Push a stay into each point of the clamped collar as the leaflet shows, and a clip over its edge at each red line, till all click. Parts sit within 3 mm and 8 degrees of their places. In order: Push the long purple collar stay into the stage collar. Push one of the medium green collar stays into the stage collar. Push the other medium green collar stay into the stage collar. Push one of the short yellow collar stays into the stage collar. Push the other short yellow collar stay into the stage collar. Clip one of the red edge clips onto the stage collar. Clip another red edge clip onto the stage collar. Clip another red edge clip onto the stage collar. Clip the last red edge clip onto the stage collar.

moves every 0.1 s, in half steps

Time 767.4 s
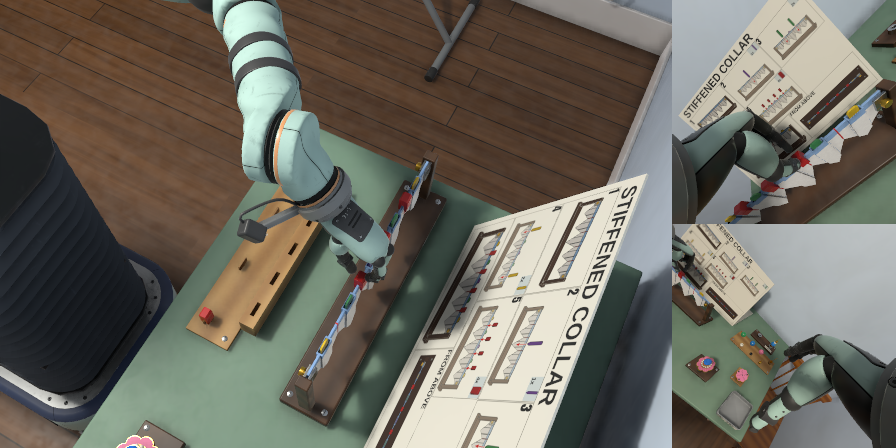C562 R412631271500600500588500452081t513490603i518589604m503590605e320605267 L509690334502600496411504545005t513474604i514449605m506462553e464655418

L449482503m500502504
L423504502502500501500t500505500m500501506
L405522500503502502500t500502500m500500503
L400536496503502502500m500500502
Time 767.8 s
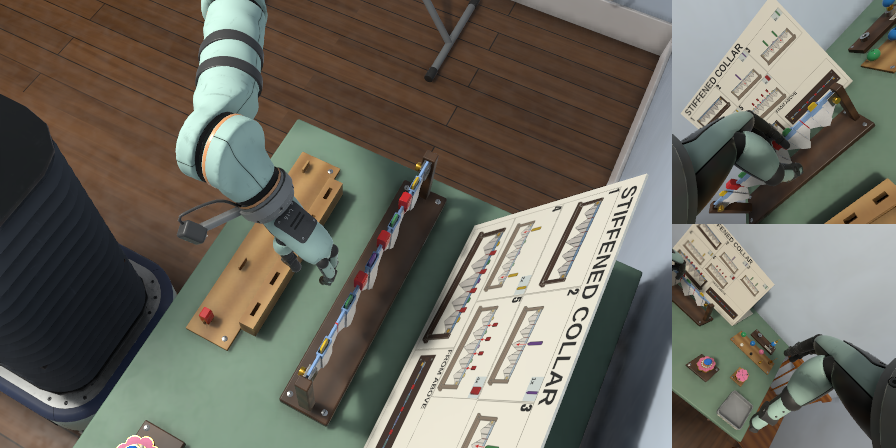C562 R412631271500600500588500452081t513490603i518589604m503590605e320605267 L491692334502600497411503546015t512480604i513442606m506463558e464654421

L401546494503502502500m500500502
L404550494503502502500
L404550494503502502500
L406550495503502502500m500500502
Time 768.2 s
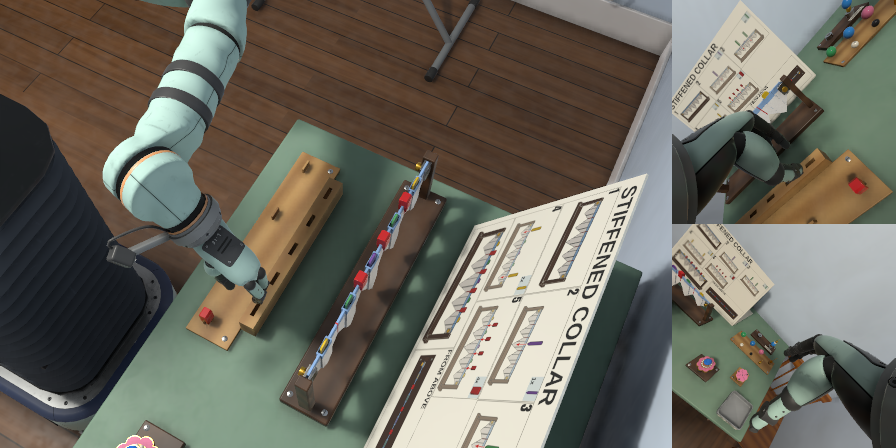C562 R412631271500600500588500452081t513490603i518589604m503590605e320605267 L470703332501600499412502547015t512480604i513442606m506464560e464659419

L412550497
L438554498
L464554499m500500501
L484544501
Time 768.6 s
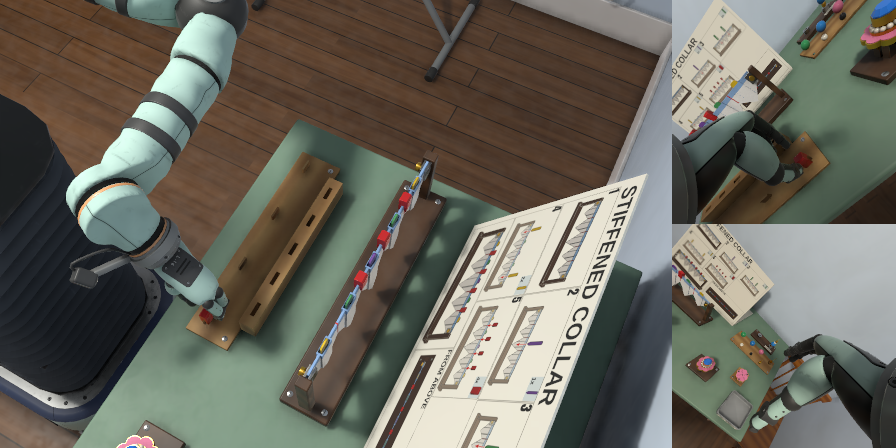C562 R412631271500600500588500452081t513490603i518589604m503590605e320605267 L458715332501600500412501547015t512480604i513442606m506464562e461666414

L496530502
L498516503
hold
hold
L500496503
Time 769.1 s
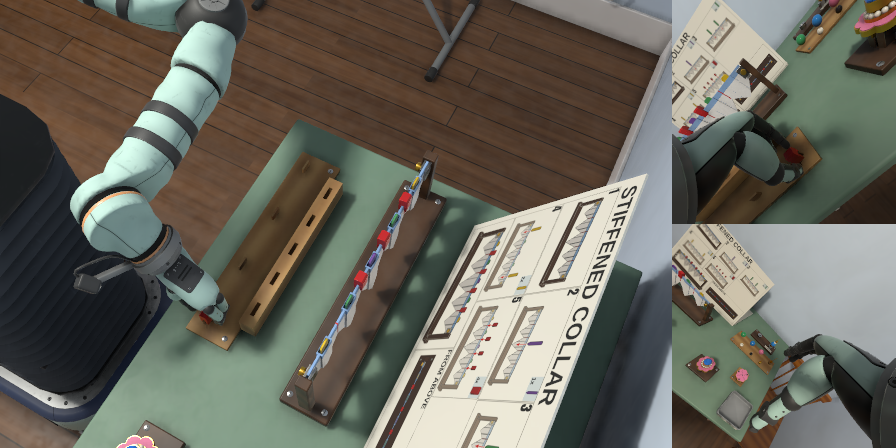C562 R412631271500600500588500452081t513490603i518589604m503590605e320605267 L458719332501600500412501547015t512480604i513442606m506464562e461669414

Lt500498501i500504500
Lt500496501i500506500
Lt500495500i500506500
Lt500494500i500506500
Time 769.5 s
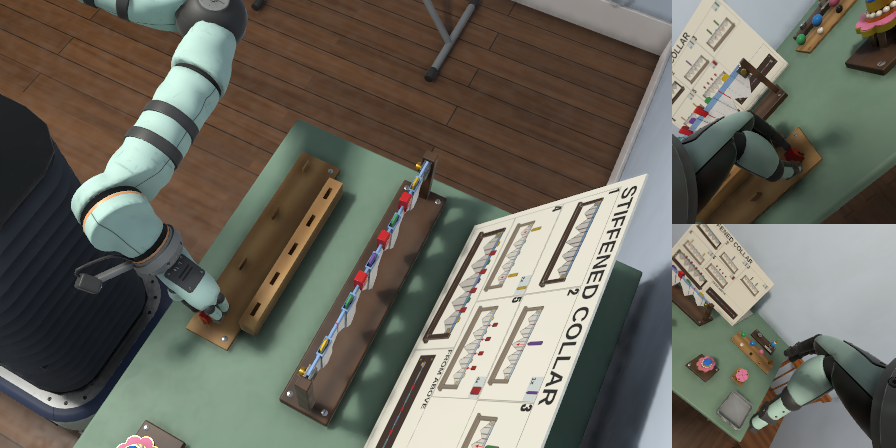C562 R412631271500600500588500452081t513490603i518589604m503590605e320605267 L458719332501600500412501547009t512477605i513447606m506464562e461669414

Lt500494500i501506500
Lt500495500i501507500
Lt500494500
Lt501494498i501508497
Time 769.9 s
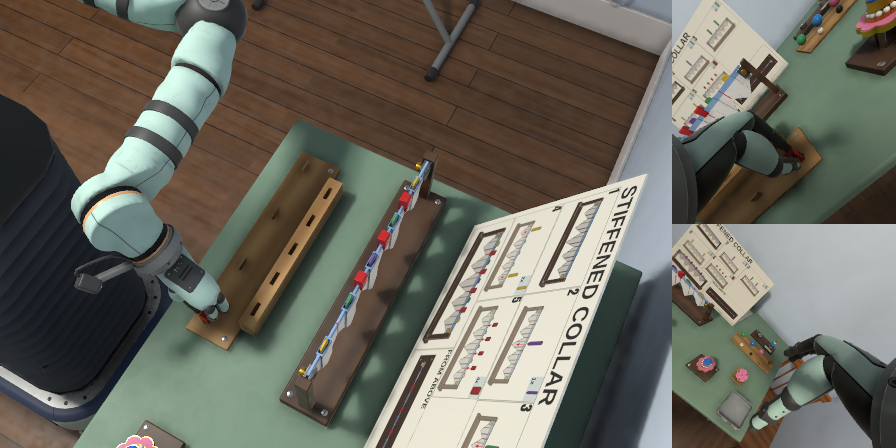C562 R412631271500600500588500452081t513490603i518589604m503590605e320605267 L458719332501600500412501547002t512472605i513451607m506464562e461669414

Lt502482493i503519491m500500498
Lt504472486i506529484m500500497
L499494502t504469484i505531481
L497478500i502531481m500500497
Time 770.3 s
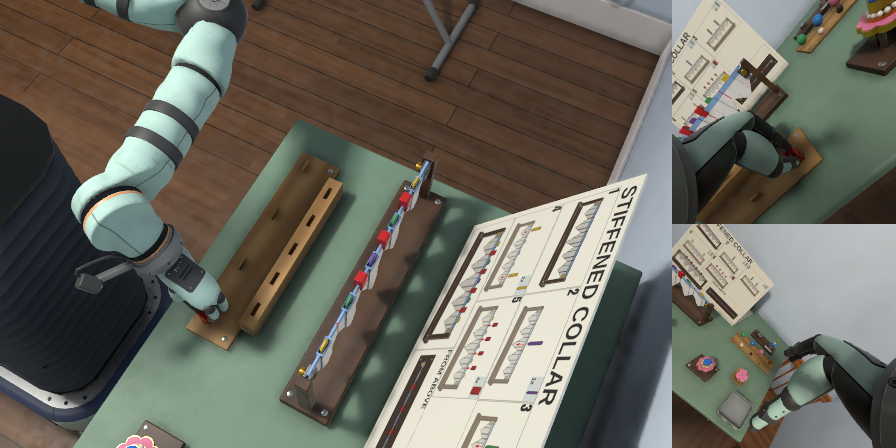C562 R412631271500600500588500452081t513490603i518589604m503590605e320605267 L458719332501600500412501547000t513470604i515452606m506464559e461669414

L499458502m500500497
L513442499e510462500
L533432494i506531482m500500497e510454500
L557436489
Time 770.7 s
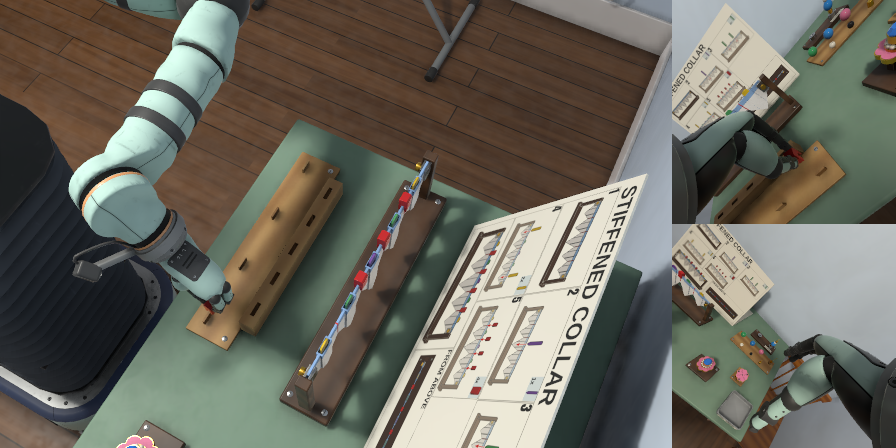C562 R412631271500600500588500452081t513490603i518589604m503590605e320605267 L461707331501600500412501547000t511470604i514452606m506464556e462661414

L575442484
L583446482t507471485m500500498
L584446481
L584446481
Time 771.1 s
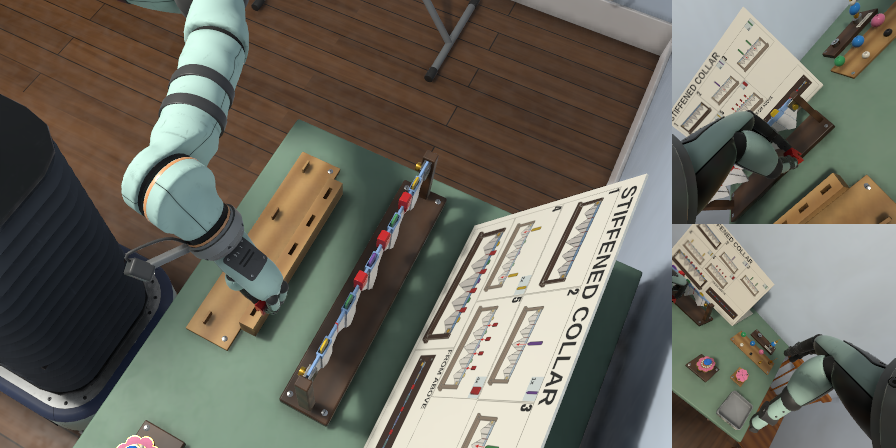C562 R412631271500600500588500452081t513490603i518589604m503590605e320605267 L481694326500600500412500547000t511470604i514452606m506464554e463655413

L584448481t508471485m500499499
L579464482498500496500
L570480483
L554498489
